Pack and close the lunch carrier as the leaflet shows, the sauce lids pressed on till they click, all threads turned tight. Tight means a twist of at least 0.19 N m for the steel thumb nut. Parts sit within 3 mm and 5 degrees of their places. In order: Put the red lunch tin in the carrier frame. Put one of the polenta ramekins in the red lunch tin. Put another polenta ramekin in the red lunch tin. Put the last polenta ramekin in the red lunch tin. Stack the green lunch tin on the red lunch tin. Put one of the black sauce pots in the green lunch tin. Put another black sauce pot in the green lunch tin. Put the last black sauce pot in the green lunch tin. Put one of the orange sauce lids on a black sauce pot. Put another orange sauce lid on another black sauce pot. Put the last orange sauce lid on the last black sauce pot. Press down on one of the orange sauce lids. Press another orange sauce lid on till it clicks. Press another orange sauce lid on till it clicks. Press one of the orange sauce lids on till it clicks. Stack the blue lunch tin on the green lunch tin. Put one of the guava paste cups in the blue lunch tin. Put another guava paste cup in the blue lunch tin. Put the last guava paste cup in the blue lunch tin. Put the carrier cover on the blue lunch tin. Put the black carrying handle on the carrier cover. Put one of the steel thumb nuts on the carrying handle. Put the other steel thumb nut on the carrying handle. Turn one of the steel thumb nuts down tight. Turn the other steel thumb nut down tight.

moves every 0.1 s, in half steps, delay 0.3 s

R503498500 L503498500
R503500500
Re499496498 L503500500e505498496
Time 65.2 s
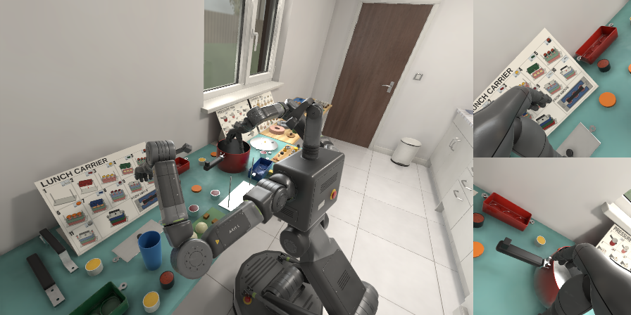C530 R508627495500600500430500571096t515488623i521606624m504606625r487607622l472604602e580586536 L437627406500600501570500429096t515512623i521394624m504394625r487393622l472396602e483630339

R503500500e500490497 Le508494494
Re502484496 Le511488492
Re502482496 Le513486491
Re504478495 Le516484491
Re504478495 Le517482490
Re504476495 Le517480490
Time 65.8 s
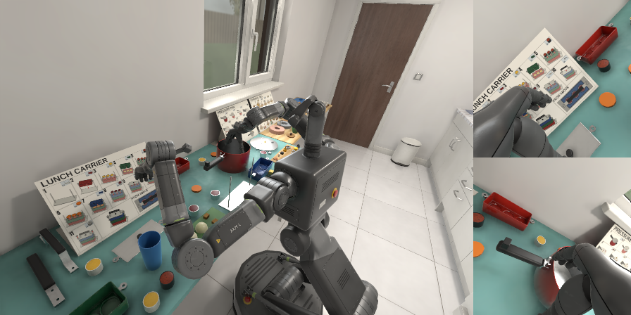C530 R508628495501600500430501571096t515488623i521606624m504606625r487607622l472604602e580584535 L437627406500600501570500429096t515512623i521394624m504394625r487393622l472396602e484629338

Re502478493 Le517482490
R503498500e501478494 L503498500e514482492
Re501480494 L503496500e512484493
Re499484496 Le511488494
R503496500
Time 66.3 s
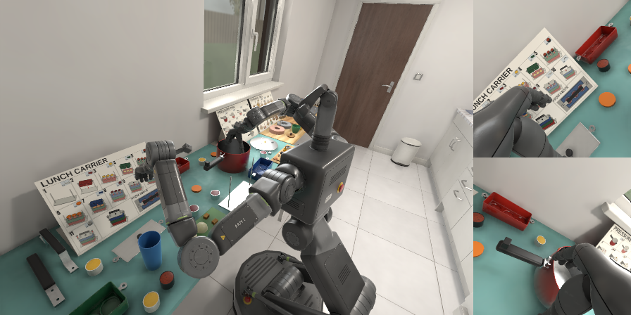C530 R508628495501600500430501571096t515488623i521606624m504606625r487607622l472604602e582578534 L437627406501600501570500429096t515512623i521394624m504394625r487393622l472396602e488623335

Re499494498 Le504496499
hold
hold
hold
hold
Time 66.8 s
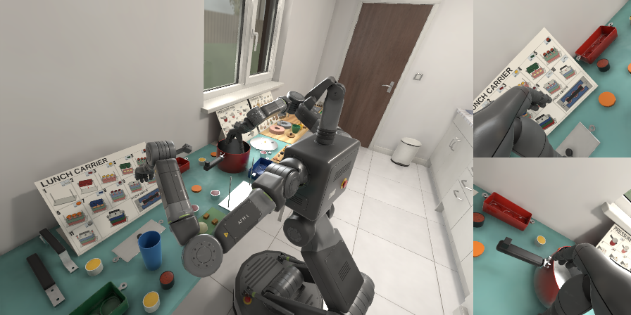C530 R508628495501600500430501571096t515488623i521606624m504606625r487607622l472604602e582575534 L437627406501600500570500429096t515512623i521394624m504394625r487393622l472396602e490620334

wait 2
Ri501500500r500489501l500498501
Ri502500500m501500500r500458494l502476507
Rm502500500r502436467l506446496
Ri502500500m502500500r503447447l507438468
Rr502475452l504460454
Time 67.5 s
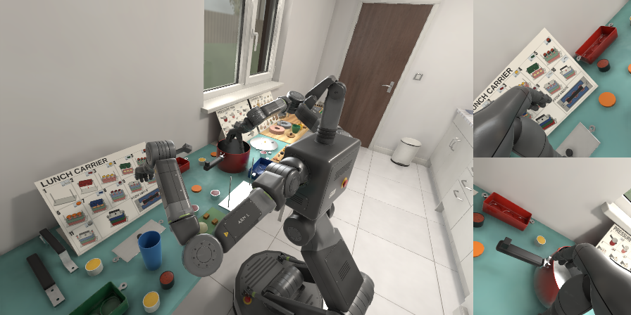C530 R508627495500600500430500571096t515488623i522605624m504606625r487601622l472603603e582574534 L437627406500600501570500429096t515512623i521394624m504394625r487393622l472396602e491620334

Rl502486464
Rr500500493
Rr500500498l501500497
Rl501500498 B505501504
Rr500500499l501500498 B516502515
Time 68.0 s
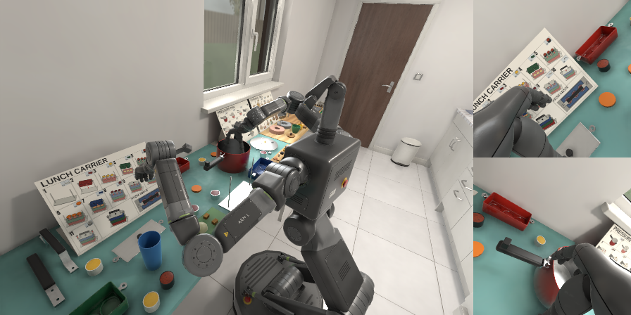C530 R508627495500600500430500571096t515488623i524605624m506606625r490540568l478538565e582574534 L437627406500600501570500429096t515512623i521394624m504394625r487393622l472396602e491620334

B531504529
Rl500500498 B543506540
B550508546
B551508547
Rl500501499 B546507543
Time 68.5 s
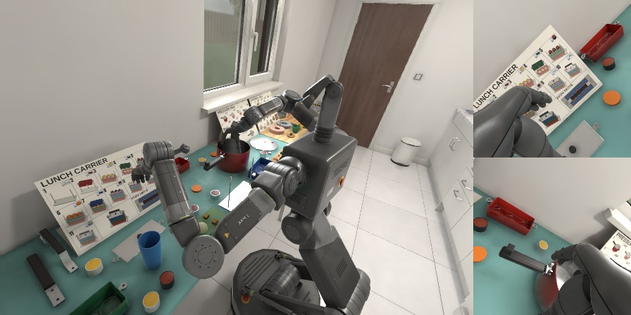C530 R498627494500600500426500567096t515488623i524605624m506606625r490540566l479538562e564575540 L432626401500600501574501433096t515512623i521394624m504394625r487393622l472396602e488619334

B536506534
B522503521
hold
hold
hold
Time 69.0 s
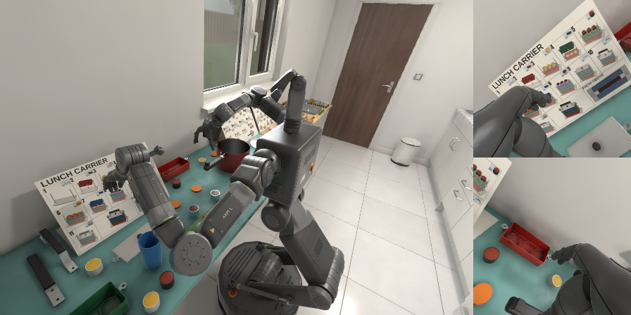C530 R466628494501600500416501555096t515488623i524605624m506606625r490540566l478539560e530574547 L415627392501600501584500445096t515512623i521394624m504394625r487393622l472396602e484620333

R498500501
R492504503
hold
hold
hold
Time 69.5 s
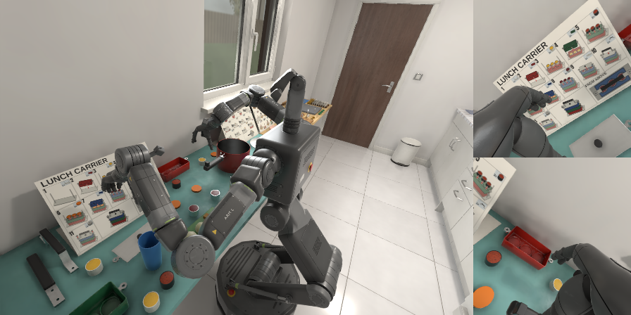C530 R467627493500600500416500554096t515488623i524605624m506606625r490540566l478539560e530574547 L417626391500600501584500446096t515512623i521394624m504394625r487393622l472396602e484620333

hold
L503496500
hold
R489508506 L501498502
R474520512
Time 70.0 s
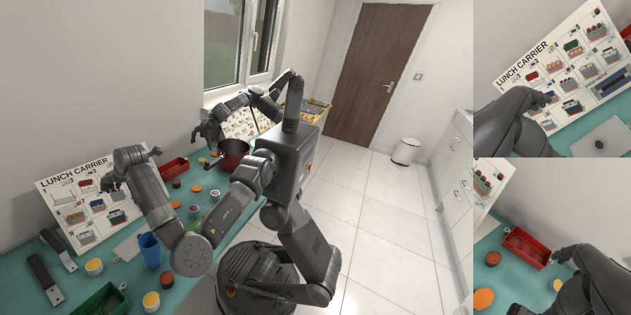C530 R466627493500600500416500554096t515488623i524605624m506606625r490540566l478539560e530574548 L416627391500600501584500446096t515512623i521394624m504394625r487393622l472396602e484620333

R454534519
R438548523
R429556528
R426556527
R426556527500498503500
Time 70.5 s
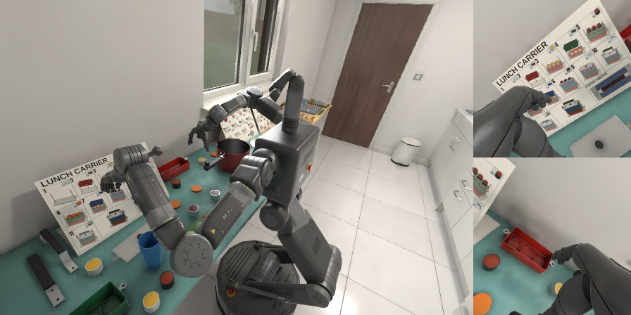C530 R461631495501600500416501554096t515488623i524605624m506606625r490540566l478539560e528577547 L416627391500600501584500446096t515512623i521394624m504394625r487393622l472396602e484620333

R426558527
R429560528
R429562528
R432560525
R442554523
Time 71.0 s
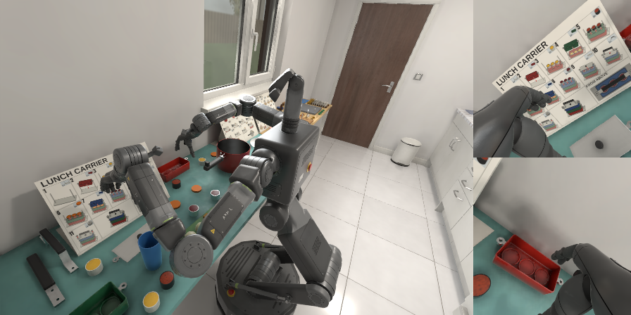C530 R439648503501600500416501554096t515488623i524605624m506606625r490540566l478539560e520590540 L416627391500600501584500446096t515512623i521394624m504394625r487393622l472396602e484620333

R456548518
R471540511
R486526505e493530483
hold
hold
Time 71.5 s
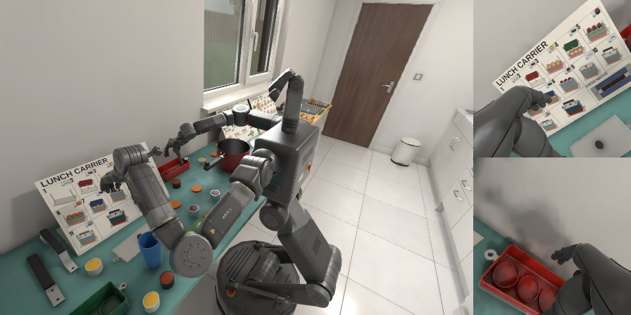C530 R424662509501600500416501554096t515488623i524605624m506606625r490540566l478539560e515599533 L416627391500600501584500446096t515512623i521394624m504394625r487393622l472396602e484620333

hold
hold
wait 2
R503494500
hold
hold
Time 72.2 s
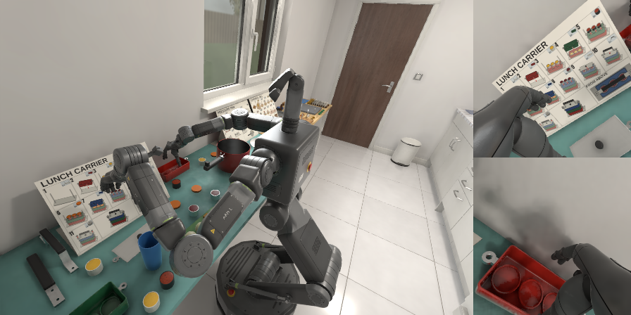C530 R422666509500600500416500554096t515488623i524605624m506606625r490540566l478539560e514603531 L416627391500600501584500446096t515512623i521394624m504394625r487393622l472396602e484620333

hold
R501512502e499518496
R501526502e501536494
R503536500e498546491
R501536502e501544492
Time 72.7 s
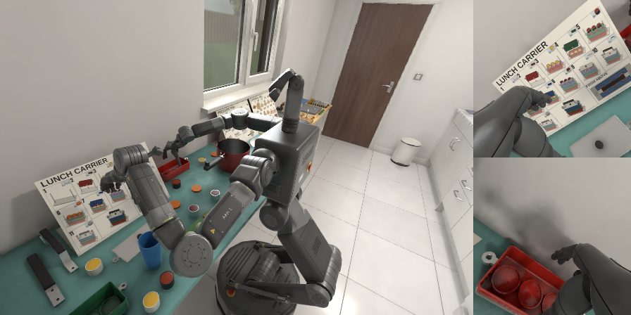C530 R422666509500600500416500554096t515488623i524605624m506606625r490540566l478539560e514604531 L416627391500600501584500446096t515512623i521394624m504394625r487393622l472396602e484620333

R501532502e500532490
R503522500e498518491
R503510500
hold
hold
